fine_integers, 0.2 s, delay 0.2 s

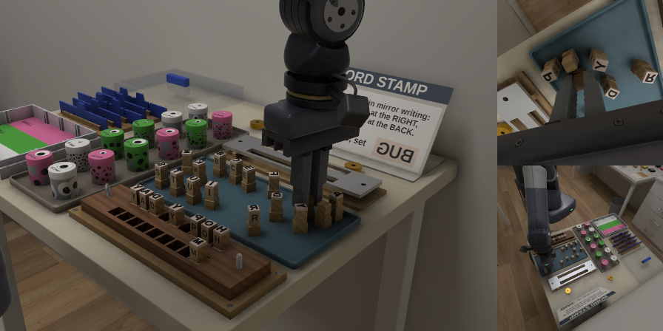R 392 -337 35, 0 1 -100, -84 55 1, 12. Base. Camera -165 -457 333, 86 30 -41, 34 -94 1
39169,-33724,3457,-14910,27634,134,1154,0,0,0

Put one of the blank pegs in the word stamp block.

39126,-33642,5612,-14851,27669,147,922,-13,-11,0
